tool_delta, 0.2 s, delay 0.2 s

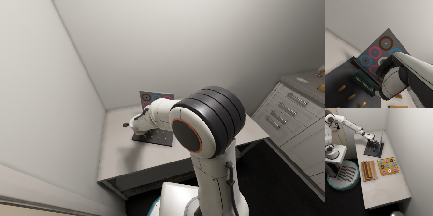R -60 661 558, 22 93 29, 8 -32 95, 42, tips 21 35 176, 30 98 178, 6 99 178, -18 99 173, -39 102 155. Base. Head 8 45. Camera 799, 0 70 71, 100 0 0

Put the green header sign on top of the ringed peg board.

R504510521499500500501t500499500m500500500r500501500l500500500 B500500500
